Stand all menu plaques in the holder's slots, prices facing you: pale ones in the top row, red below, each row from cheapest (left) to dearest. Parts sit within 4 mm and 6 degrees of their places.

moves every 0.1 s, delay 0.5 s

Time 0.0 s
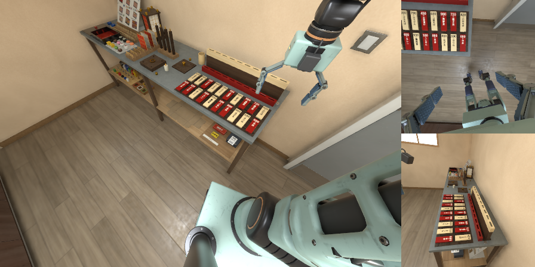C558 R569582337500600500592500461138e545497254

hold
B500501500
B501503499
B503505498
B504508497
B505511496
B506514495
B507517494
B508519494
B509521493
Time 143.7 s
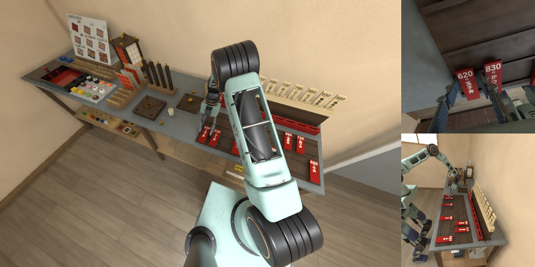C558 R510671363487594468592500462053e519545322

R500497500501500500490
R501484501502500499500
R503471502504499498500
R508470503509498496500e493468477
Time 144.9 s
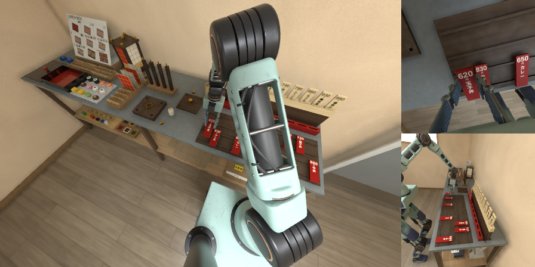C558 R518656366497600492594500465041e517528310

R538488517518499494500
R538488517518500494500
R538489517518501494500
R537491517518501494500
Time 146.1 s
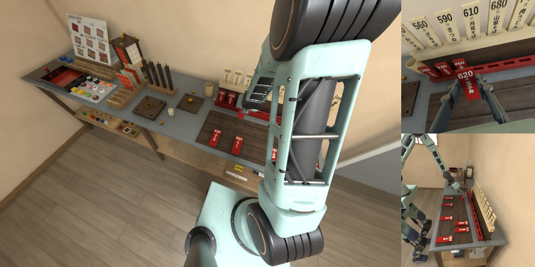C558 R568641386524571567594499467041e536515300

R510508522514503494500
R505509514509502497500
R501507504
R500505499
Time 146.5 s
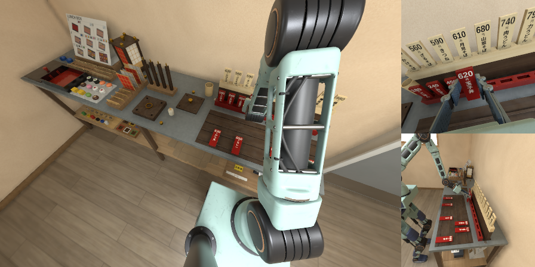C558 R578640393532551580593500463041e538522308

R500504500
R500503500
R500502500
hold
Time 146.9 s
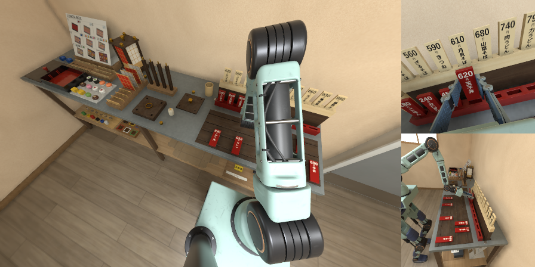C558 R581644400538534586592500460041e536536320

hold
R500500500
hold
hold
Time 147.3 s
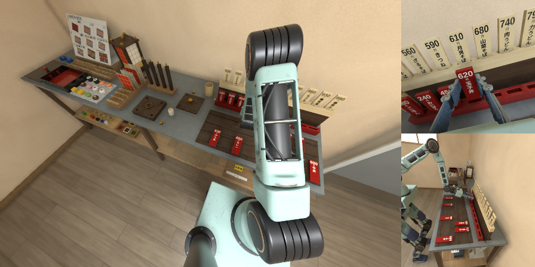C558 R581645400538535586592500460041e536537321

R500502499500500499500
R500505499500501499500
R500511499
R500517499
R500521499
R500520499
R500512500
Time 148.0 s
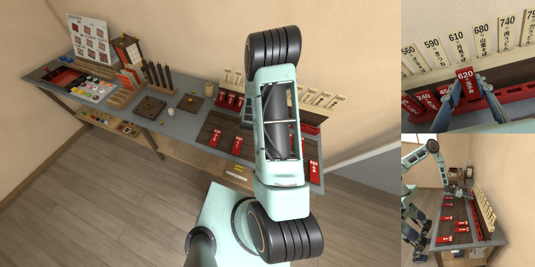C558 R581646399538534586592499460041e536538321

hold
hold
R499501499500500500514
hold
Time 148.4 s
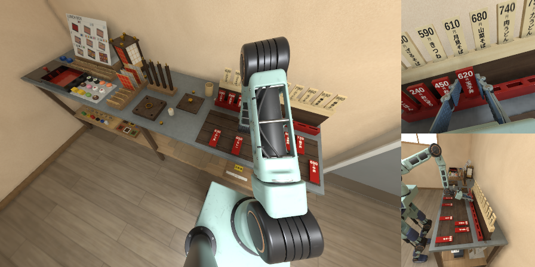C558 R581653399539534586591499459041e536544325

hold
hold
hold
hold
